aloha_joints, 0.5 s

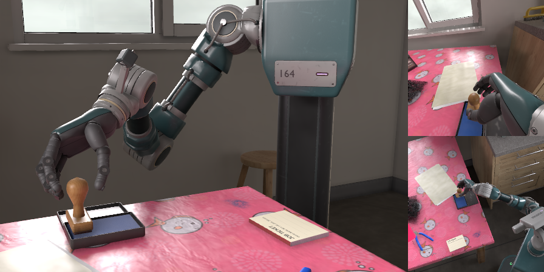R joints 16 32 -6 118 12 -79 86, 590 -247 82, 55 40 -73, 59 -81 0, 45, tips 15 17 125, 21 78 126, 4 77 125, -12 76 122, -27 80 109. Torso joints 565. Camera 1147 152 289, -92 -33 -20, -34 94 0
[0.280, 0.558, -0.111, 2.065, 0.212, -1.373, 1.505, 0.47, 0.015, 0.017, 0.125, 0.021, 0.078, 0.126, 0.004, 0.077, 0.125, -0.012, 0.076, 0.122, -0.027, 0.080, 0.109, 0.565]

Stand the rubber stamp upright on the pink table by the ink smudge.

[0.280, 0.555, -0.114, 2.058, 0.210, -1.365, 1.503, 0.35, 0.015, 0.025, 0.124, 0.021, 0.070, 0.125, 0.004, 0.071, 0.125, -0.012, 0.070, 0.122, -0.027, 0.072, 0.109, 0.565]
